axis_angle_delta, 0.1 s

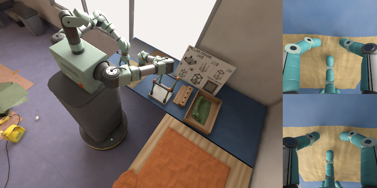R 443 -158 823, 0 0 -100, -85 53 0, 48, tips 0 -32 147, 28 16 146, -27 16 146. L 448 35 821, 0 0 -100, 88 48 0, 44, tips 0 31 146, 26 -15 147, -26 -15 146. Base. Camera -289 -614 1875, 46 27 -85, 59 -80 7

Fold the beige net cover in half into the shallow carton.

right position: -0.3 -0.3 -0.5; rotation: 0.00 0.02 -1.00 0.7; gripper: 4.8; thumb: 0.0 0.0 0.0; index: -0.1 -0.1 0.0; middle: 0.0 0.0 0.0
left position: 0.0 -0.5 -0.3; rotation: 0.02 0.03 -1.00 1.4; gripper: 4.7; thumb: 0.0 0.1 0.0; index: 0.1 -0.1 0.0; middle: -0.1 -0.1 0.0
base: 0.0 0.0 0.0
